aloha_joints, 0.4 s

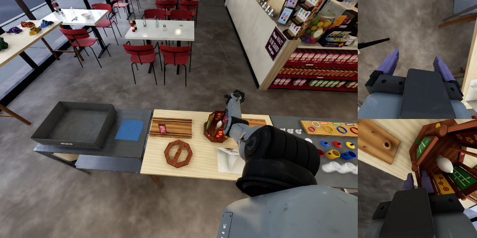R joints 8 36 84 41 20 -77 103, 93 -810 169, 0 0 -100, 45 89 0, 24. L joints -27 16 -20 135 -4 -95 29, 277 168 290, 18 0 -98, 0 -100 0, 94. Torso joints 698. Base. Head -66 55. Camera 190 -66 1021, 24 -52 -82, -91 -41 0
[-0.463, 0.272, -0.349, 2.358, -0.070, -1.665, 0.511, 1.00, 0.143, 0.621, 1.460, 0.723, 0.352, -1.344, 1.789, 0.25, 0.698, 0.000, 0.000, 0.000, -1.149, 0.958]

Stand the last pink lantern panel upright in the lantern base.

[-0.463, 0.272, -0.349, 2.358, -0.070, -1.665, 0.511, 1.00, 0.126, 0.583, 1.413, 0.886, 0.410, -1.475, 1.765, 0.25, 0.698, 0.000, 0.000, 0.000, -1.149, 0.958]
